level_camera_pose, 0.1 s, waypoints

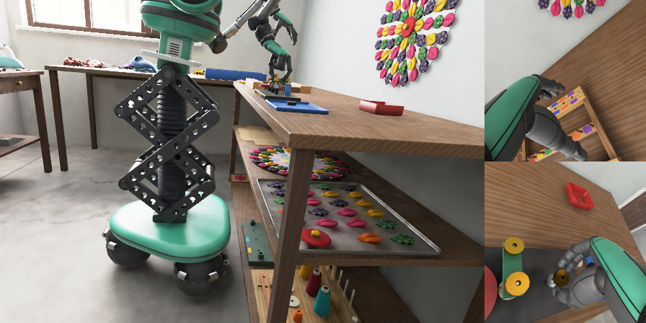R 146 32 1185, 0 100 0, 87 0 -50, 30, tips 15 24 124, 24 69 125, 6 69 125, -10 40 66, -21 39 60. L 198 -135 1588, 0 100 0, -100 0 -10, 96, tips 15 12 123, 21 -106 124, 4 -106 125, -13 -107 122, -28 -104 102. Base. Camera 916, 3 31 95, 100 -9 0
R536508546500600500587500450030t500500500i500500500m500500500r500500500l500500500 L549466647500600500400500490096t500500500i500500500m500500500r500500500l500500500 B500500500

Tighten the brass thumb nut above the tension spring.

R537508546500600500586500450030l499500499 L550466647
